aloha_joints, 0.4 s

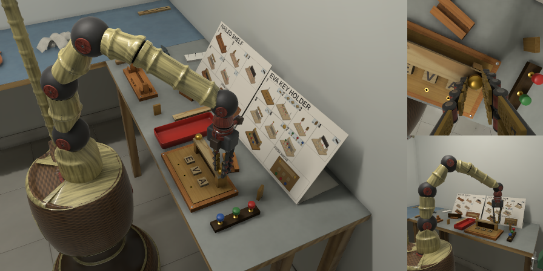R joints 38 4 25 90 1 61 115, 464 -334 112, 1 1 -100, 44 -90 0, 24. Torso joints 98. Base. Camera 44 -1112 1073, 30 67 -68, 91 -42 0
[0.664, 0.073, 0.439, 1.566, 0.012, 1.060, 2.014, 0.18, 0.098, 0.000, 0.000, 0.000]

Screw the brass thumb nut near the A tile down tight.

[0.661, 0.073, 0.438, 1.565, 0.003, 1.061, 2.091, 0.00, 0.098, 0.000, 0.000, 0.000]
